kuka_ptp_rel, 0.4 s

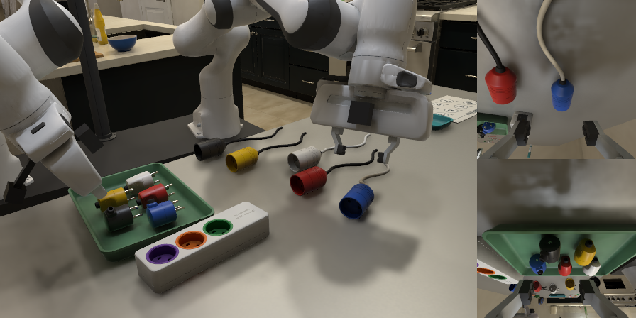R joints 5 22 5 106 31 52 -100, 687 -195 94, 0 44 -90, -100 -1 0, 54. L joints 11 54 -9 55 30 64 -71, 867 222 95, 15 -35 -93, 91 40 0, 62. Camera 1352 -289 400, -80 44 -41, 51 86 -6

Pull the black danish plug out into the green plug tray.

R: PTP_REL {A1 -0.71, A2 -5.67, A3 -0.27, A4 2.45, A5 -0.56, A6 3.27, A7 0.94}
L: PTP_REL {A1 0.58, A2 -7.98, A3 -0.33, A4 8.32, A5 -0.51, A6 -0.14, A7 -0.60}
